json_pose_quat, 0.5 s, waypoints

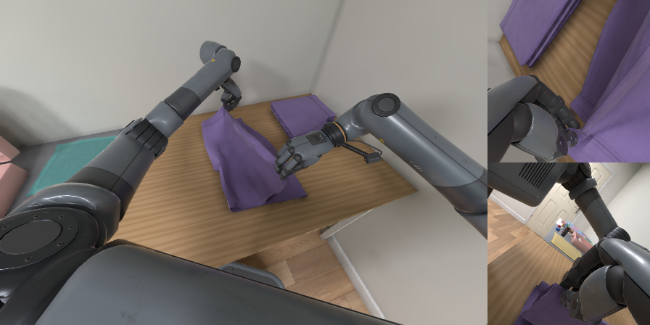R 397 -35 147, -21 37 -91, -47 78 42, 0, tips 17 46 120, 24 57 125, 6 56 124, -13 51 121. L 724 245 102, 6 42 -91, -49 80 34, 0, tips 15 -43 121, 24 -57 125, 6 -57 124, -13 -50 121. Base. Head 14 52. Camera 123 18 520, 60 15 -79, 24 -97 0
{"right": {"position": [0.397, -0.035, 0.147], "rotation": [0.054, 0.259, -0.941, -0.211], "gripper": 0.000, "thumb": [0.017, 0.046, 0.120], "index": [0.024, 0.057, 0.125], "middle": [0.006, 0.056, 0.124], "ring": [-0.013, 0.051, 0.121]}, "left": {"position": [0.724, 0.245, 0.102], "rotation": [0.080, -0.242, 0.946, 0.200], "gripper": 0.000, "thumb": [0.015, -0.043, 0.121], "index": [0.024, -0.057, 0.125], "middle": [0.006, -0.057, 0.124], "ring": [-0.013, -0.050, 0.121]}, "base": [0.000, 0.000, 0.000], "head": [0.244, 0.909]}

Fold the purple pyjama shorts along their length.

{"right": {"position": [0.425, -0.081, 0.087], "rotation": [0.061, 0.257, -0.935, -0.235], "thumb": [0.022, 0.072, 0.104], "index": [0.022, 0.035, 0.114], "middle": [0.006, 0.046, 0.119]}, "left": {"position": [0.742, 0.216, 0.069], "rotation": [0.090, -0.234, 0.942, 0.223], "thumb": [0.022, -0.073, 0.104], "index": [0.022, -0.033, 0.114], "middle": [0.006, -0.046, 0.119], "ring": [-0.013, -0.051, 0.121]}, "head": [0.245, 0.909]}
